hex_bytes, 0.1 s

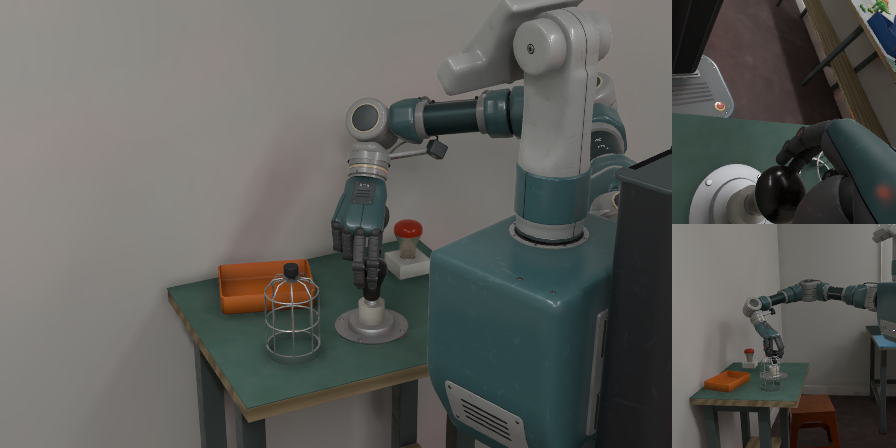R 44 764 1517, 0 100 0, -21 0 -98, 59, tips 15 10 124, 24 85 125, 6 84 125, -10 40 63, -22 40 58. Camera 862, 0 41 91, 100 1 0

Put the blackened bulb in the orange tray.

7FF7FB8058077FEA7C6158008008008008008008008008008007FF80F800800800
